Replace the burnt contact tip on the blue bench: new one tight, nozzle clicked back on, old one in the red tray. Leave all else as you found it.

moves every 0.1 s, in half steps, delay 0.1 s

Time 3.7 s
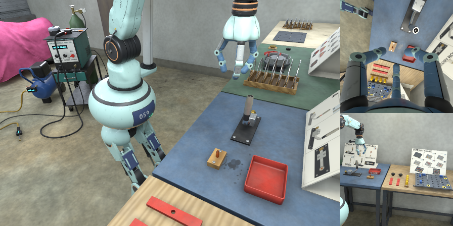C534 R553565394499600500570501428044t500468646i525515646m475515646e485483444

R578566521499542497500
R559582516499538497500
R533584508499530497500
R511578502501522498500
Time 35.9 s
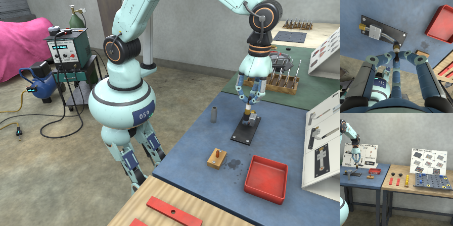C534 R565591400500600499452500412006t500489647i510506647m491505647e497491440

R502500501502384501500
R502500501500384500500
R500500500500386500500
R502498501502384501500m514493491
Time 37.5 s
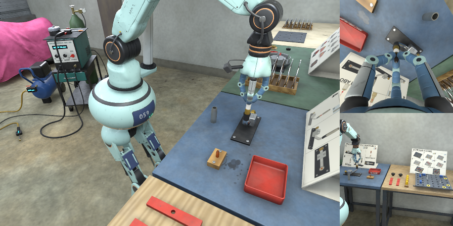C534 R565591400500600500520500598004t500490647i509505647m491504646e497491440

R499500502500386500500
R499498502500384500500
R500498500502392501500
R500500500502434501500
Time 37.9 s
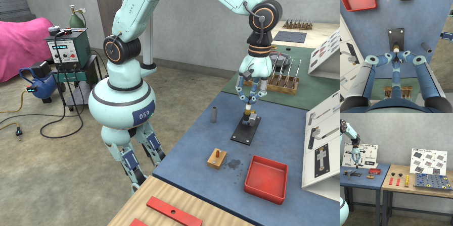C534 R565591400500600500439500579004t500490647i509505647m491505646e497491440

R499500502500476500500
Rt500510495i488492493m512494493
Rt500508496i490494494m509495495
R500500500500502500500t500507497i492495496m508496496
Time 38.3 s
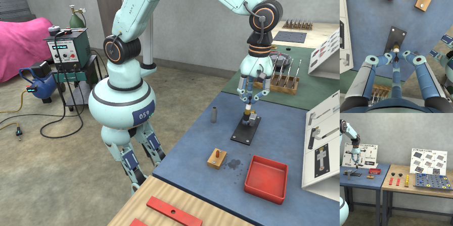C534 R565591400500600500424500565005t500490647i509505647m491505646e497491440

R500500500500504500500t500502499i497498499m503499499
R500500500500508500500t500499500i501500500m499501500
R500500500500514500500t500497500i503501500m498502500
R500500500500524500500t500495499i504503499m496502499
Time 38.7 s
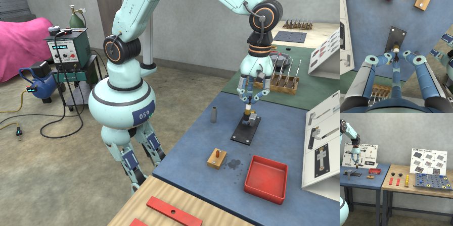C534 R565591400500600500427500569008t500488647i511505648m490506647e497491440

R500500500500560500500t500494499i505504499m495503499
R500500500500598500500t500496500i503503499m496502500
R500500500498618499500t500499500
R500500500498618499500
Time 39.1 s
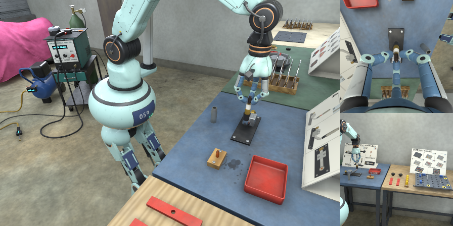C534 R565591400500600500473500596018t500482646i515509646m486508646e497491440

R500500500500620500500
R500500500500620500500
R500500500500622500500
R500500500500618500500i500499500
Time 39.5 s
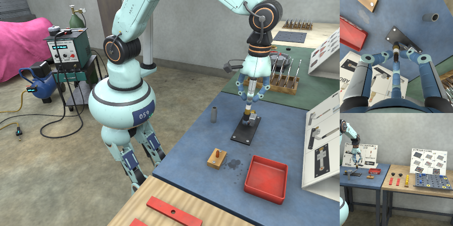C534 R565591400500600500567500574018t500483646i515509646m485508646e497491440

R500500500500618500500
R500500500500622500500
R500500500498618499500
R500500500498620499500
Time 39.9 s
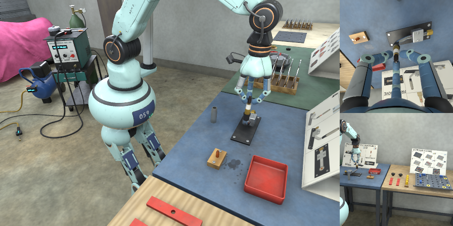C534 R565591400500600500600500505018t500483646i515508646m485508646e497491440

R500500500500618500500
R500500500500620500500
R500500500500620500500
R500500500498620499500
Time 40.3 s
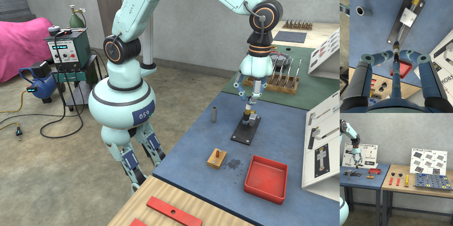C534 R565591400500600500558500419018t500483646i515508646m485508646e497491440

R500500500498622499500
R500500500498620499500
R500500500500618500500
R500500500500620500500
